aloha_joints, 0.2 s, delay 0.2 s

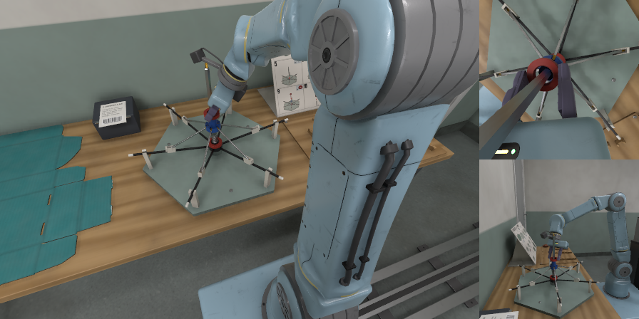R joints 5 7 1 110 17 62 82, 505 59 913, 26 43 -86, 86 -51 1, 39. Torso joints 281. Base. Camera 14 159 1267, 63 -22 -75, -33 -95 0
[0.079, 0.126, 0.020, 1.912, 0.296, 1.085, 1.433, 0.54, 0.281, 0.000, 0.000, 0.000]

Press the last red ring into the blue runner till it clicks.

[0.080, 0.137, 0.021, 1.933, 0.318, 1.055, 1.421, 0.02, 0.281, 0.000, 0.000, 0.000]
